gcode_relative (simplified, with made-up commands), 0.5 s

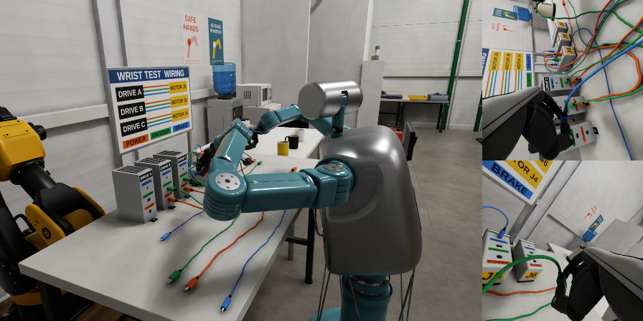R 575 -290 158, 30 -19 -93, 62 -70 34, 4, tips 17 33 106, 19 60 108, 6 45 63. L 571 201 175, 51 45 -73, -64 77 2, 2, tips 19 -35 106, 18 -59 109, 6 -45 63. Base. Camera 33 1037 530, 39 -87 -30, -92 -40 -2

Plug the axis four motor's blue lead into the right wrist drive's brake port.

T1 G91 G1 X30.4 Y69.5 Z8.6 A12.2 B-10.7 C-11.8 S0.0
T1 M100 (thumb) 0.8 1.0 -1.0
T1 M100 (index) 0.5 -1.2 -1.0
T2 G91 G1 X19.3 Y-64.8 Z11.8 A-0.7 B0.8 C-13.9 S0.0
